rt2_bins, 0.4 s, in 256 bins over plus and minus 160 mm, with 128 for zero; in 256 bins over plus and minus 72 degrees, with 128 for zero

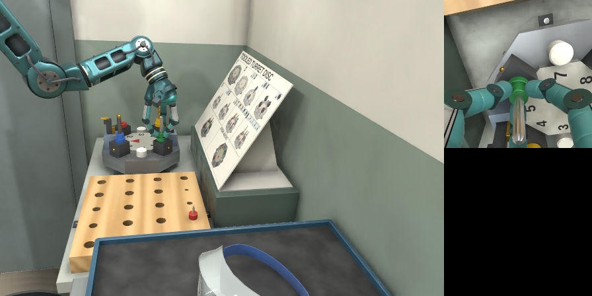R 483 213 979, 0 -1 -100, -87 48 -1, 17, tips 0 -16 153, 15 9 153, -14 8 152. Base. Camera 636 -767 1387, 3 91 -42, 100 0 6

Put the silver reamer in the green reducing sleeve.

0 128 128 149 128 128 128 213 128 123 128 132 130 128 124 130 128 128 128 128
